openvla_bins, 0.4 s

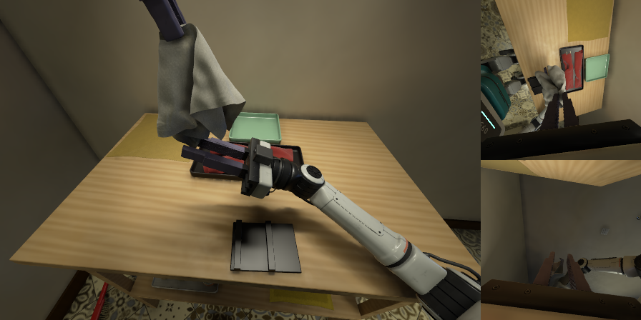R -98 -29 369, -94 -30 -16, -9 68 -73, 31. L -86 -171 233, 31 57 76, 8 -81 58, 10. Base. Head 6 43. Camera 439, 0 -73 -68

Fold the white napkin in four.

127 128 128 128 128 128 0 128 128 128 128 128 128 12 128 128 128 128 128
